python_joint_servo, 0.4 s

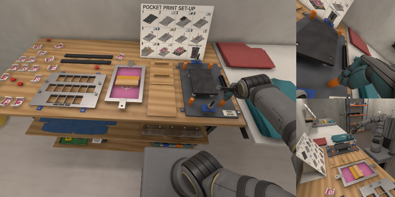R joints -31 -31 -52 132 -48 38 37, 371 -178 75, 0 0 -100, 87 -50 0, 0, tips 11 34 104, 18 40 105, 3 41 105. Torso joints 418. Base. Head 3 54. Camera 12 162 542, 58 3 -81, 5 -100 0
arm.servo_j([-0.544, -0.548, -0.901, 2.302, -0.841, 0.665, 0.643])
arm.gripper.move(0.000)
arm.move_thumb(0.011, 0.034, 0.104)
arm.move_index(0.018, 0.040, 0.105)
arm.move_middle(0.003, 0.041, 0.105)
torso.move(0.418)
base.move(0.000, 0.000, 0.000)
head.move(0.051, 0.947)

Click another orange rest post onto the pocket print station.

arm.servo_j([-0.537, -0.528, -0.912, 2.328, -0.852, 0.623, 0.660])
arm.move_thumb(0.012, 0.037, 0.103)
arm.move_index(0.018, 0.042, 0.106)
arm.move_middle(0.004, 0.040, 0.104)
